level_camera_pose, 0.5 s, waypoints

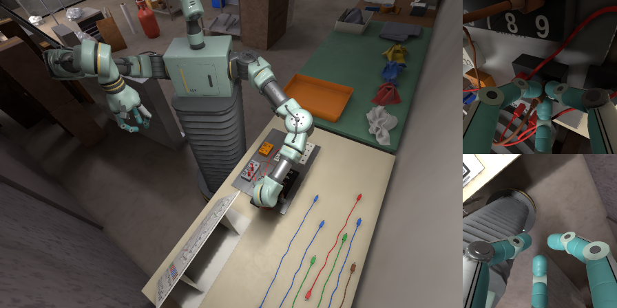R -366 480 504, 0 100 0, -99 0 14, 23, tips 0 -20 147, 17 10 146, -17 9 146. L 60 880 451, 4 82 57, -6 57 -82, 9, tips 0 16 147, 11 0 142, -12 0 143. Base. Camera 947, -8 80 59, 99 10 0
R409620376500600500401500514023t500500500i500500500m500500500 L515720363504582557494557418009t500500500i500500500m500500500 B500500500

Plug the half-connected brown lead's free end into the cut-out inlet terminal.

R409620376500600501401500514023 L516723363504582557494557418000i483503491m517503491
